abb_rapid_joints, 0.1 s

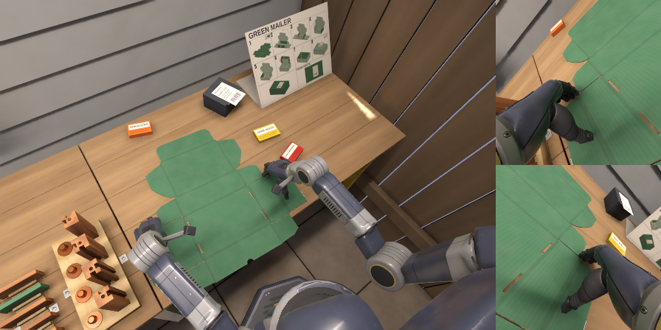R joints -54 26 36 71 -15 -62 1, 501 38 21, -11 -4 -99, 94 33 -11, 96, tips 15 -12 123, 21 106 124, 4 106 125, -13 107 122, -28 104 102. L joints 91 17 -59 86 27 -67 -24, 410 442 20, -11 -2 -99, -98 -16 11, 83, tips 15 2 124, 21 -97 125, 4 -96 125, -12 -96 122, -28 -97 106. Torso joints 682. Base. Camera 125 315 896, 47 -20 -86, -28 -96 7
T_ROB_R: MoveAbsJ [-54.1,26.1,35.6,71.3,-15.4,-62.4,1.2], vmax, fine, tool0;
T_ROB_R: g_MoveTo 96.0;
T_ROB_R: Set_thumb [15.0,-12.1,123.1];
T_ROB_R: Set_index [20.9,105.7,124.2];
T_ROB_R: Set_middle [4.4,106.0,125.2];
T_ROB_R: Set_ring [-12.5,106.7,121.6];
T_ROB_R: Set_little [-28.2,104.4,102.2];
T_ROB_L: MoveAbsJ [91.3,17.3,-59.3,86.4,27.2,-66.8,-24.2], vmax, fine, tool0;
T_ROB_L: g_MoveTo 83.4;
T_ROB_L: Set_thumb [15.0,2.0,124.2];
T_ROB_L: Set_index [20.6,-96.8,125.0];
T_ROB_L: Set_middle [3.8,-96.0,125.5];
T_ROB_L: Set_ring [-12.4,-96.5,121.6];
T_ROB_L: Set_little [-28.2,-97.0,106.1];
Set_torso [681.6];
Set_base [0.0,0.0,0.0];

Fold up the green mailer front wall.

T_ROB_R: MoveAbsJ [-51.4,26.7,35.4,70.7,-12.1,-62.6,-5.8], vmax, fine, tool0;
T_ROB_R: Set_thumb [14.9,-12.0,123.1];
T_ROB_R: Set_index [21.1,105.6,124.3];
T_ROB_R: Set_middle [3.9,106.3,125.3];
T_ROB_R: Set_ring [-12.6,106.7,121.6];
T_ROB_L: MoveAbsJ [93.3,8.6,-55.0,92.2,19.9,-69.8,-26.0], vmax, fine, tool0;
T_ROB_L: g_MoveTo 82.2;
T_ROB_L: Set_thumb [15.2,2.8,124.8];
T_ROB_L: Set_index [21.0,-95.7,125.3];
T_ROB_L: Set_middle [3.8,-94.5,125.8];
T_ROB_L: Set_ring [-12.5,-96.1,121.7];
T_ROB_L: Set_little [-28.2,-97.1,106.5];
Set_base [-0.1,-0.1,0.0];
